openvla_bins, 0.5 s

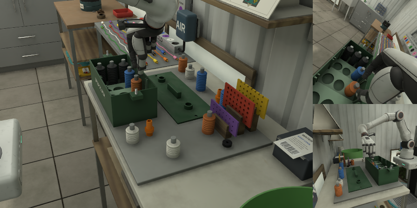R -65 -130 1073, -4 82 57, -38 -54 75, 19, tips 22 39 177, 22 95 178, 10 63 94, -14 60 84, -31 58 75. Base. Camera 612, 0 -85 -52

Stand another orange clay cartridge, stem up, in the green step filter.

189 143 84 129 145 135 43 128 128 128 128 128 128 127 128 133 128 126 134 128 127 132 128 128 128
